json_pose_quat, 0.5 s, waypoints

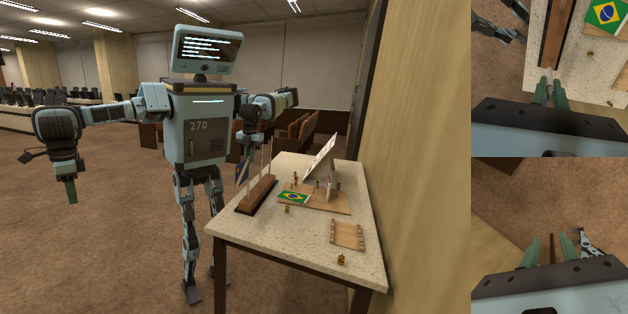R 356 -599 239, 0 0 -100, -100 -4 0, 38. L 389 48 257, -3 4 -100, 86 51 0, 14. Base. Camera 1129 -535 568, -78 54 -31, 56 83 2
{"right": {"position": [0.356, -0.599, 0.239], "rotation": [0.001, -0.720, 0.694, -0.002], "gripper": 0.038}, "left": {"position": [0.389, 0.048, 0.257], "rotation": [0.023, -0.497, -0.867, -0.010], "gripper": 0.014}, "base": [0.000, 0.000, 0.000]}

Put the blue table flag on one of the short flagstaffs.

{"right": {"position": [0.357, -0.599, 0.239]}, "left": {"position": [0.389, 0.047, 0.253], "rotation": [0.022, -0.497, -0.867, -0.009], "gripper": 0.010}}
